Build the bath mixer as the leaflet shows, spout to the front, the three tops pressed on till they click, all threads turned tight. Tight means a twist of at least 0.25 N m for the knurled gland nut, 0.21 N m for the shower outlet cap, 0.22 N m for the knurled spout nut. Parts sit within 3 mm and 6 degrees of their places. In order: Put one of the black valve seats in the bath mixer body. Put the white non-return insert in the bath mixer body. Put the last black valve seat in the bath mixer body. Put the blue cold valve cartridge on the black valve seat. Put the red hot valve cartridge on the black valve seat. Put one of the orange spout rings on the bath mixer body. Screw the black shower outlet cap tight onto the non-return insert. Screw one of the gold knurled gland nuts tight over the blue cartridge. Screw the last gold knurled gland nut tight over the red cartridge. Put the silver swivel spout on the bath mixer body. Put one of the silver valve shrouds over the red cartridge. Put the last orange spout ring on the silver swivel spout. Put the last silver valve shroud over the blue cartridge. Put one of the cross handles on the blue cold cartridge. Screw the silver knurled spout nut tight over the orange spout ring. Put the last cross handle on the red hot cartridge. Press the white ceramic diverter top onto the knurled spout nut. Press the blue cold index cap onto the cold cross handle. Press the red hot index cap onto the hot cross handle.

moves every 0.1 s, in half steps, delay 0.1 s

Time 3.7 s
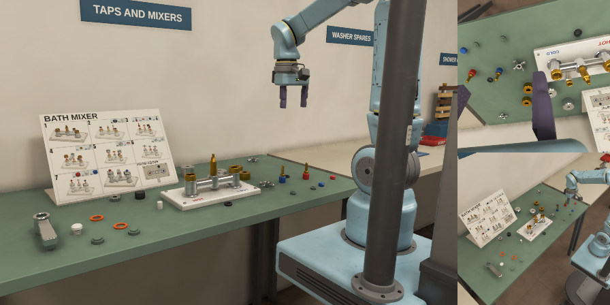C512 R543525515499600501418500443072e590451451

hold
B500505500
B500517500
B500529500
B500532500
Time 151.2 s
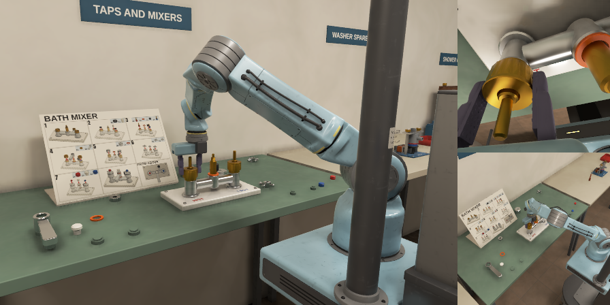C512 R478578528500600501592500539048e496498454

R504502491500540500500
R503502495500526500500
hold
hold
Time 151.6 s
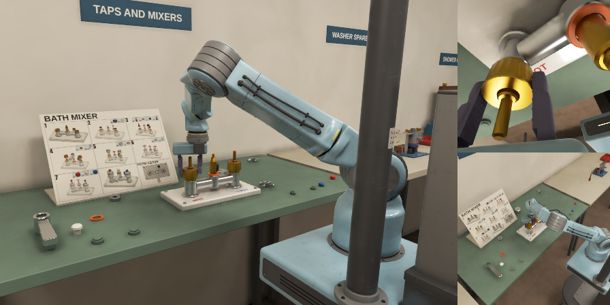C512 R478578527499600501598500521047e495500451

R500500500500502500510
R500500500500502500508
hold
hold
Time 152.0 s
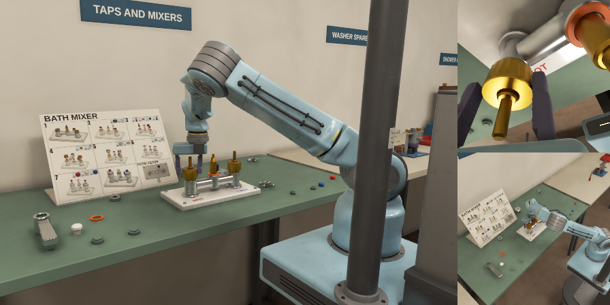C512 R478578527499600501598501520055e495500451

hold
R502488501
R504468501500500500497
R504438499498496500500
R499412496498490499500
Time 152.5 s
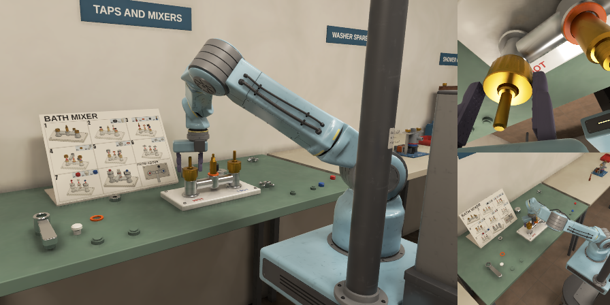C512 R479573527499600501598501520052e498495451

R476418479496466499500
R447442454493434498500
R429472440492416494500
R424492435492410494500
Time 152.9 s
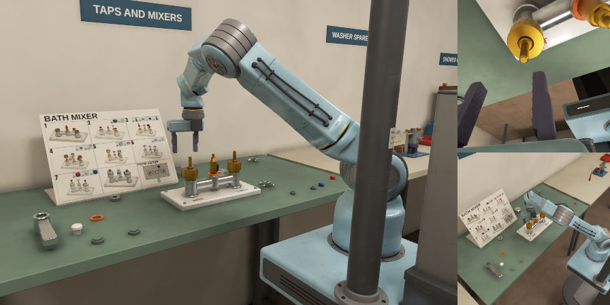C512 R471558520501600497585500552052e504487449

R424506437492410492500
R429510440494410491500
R431512441496410491500
R434514444498410490500
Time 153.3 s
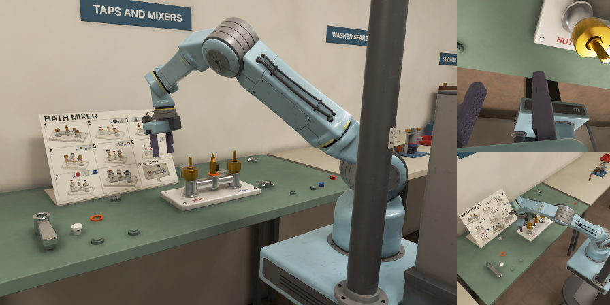C512 R455559507511599497532500595052e502490449

R435516446499410490500
R435516448501410489500
R435516448504408491500
R436518450504408491500
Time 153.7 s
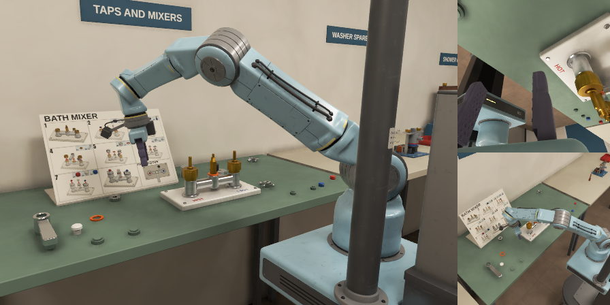C512 R441562495518598508465499594052e497496447

R434520451506410492500
R433520449507410494500
R431520447509408496500
R429520450511408495500
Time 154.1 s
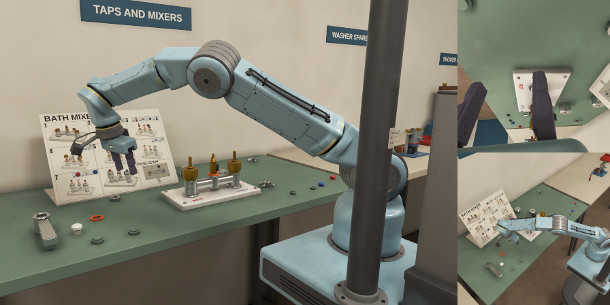C512 R426566485513596524413499550052e493502442

R429522448512410497500
R427522446510410499500
R424522443509408502500
R421526440509410504500
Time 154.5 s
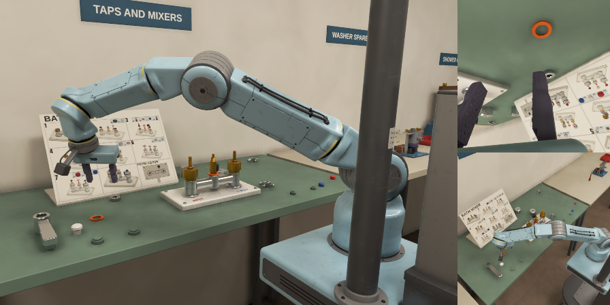C512 R410570473494594535401500484052e491507438

R420526436510410506500
R417528432508412508500
R428524442506426509500
R446520456503446505500
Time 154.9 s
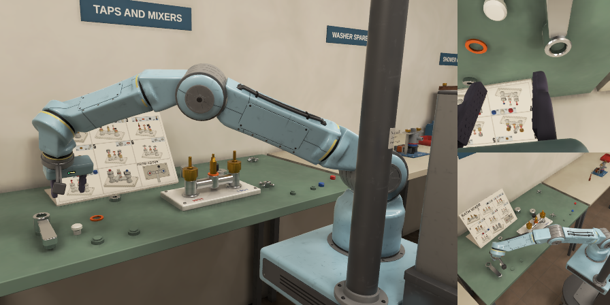C512 R392576459469591529433500426052e487514438

R469510475501470504500
R487504491499488502500
hold
hold
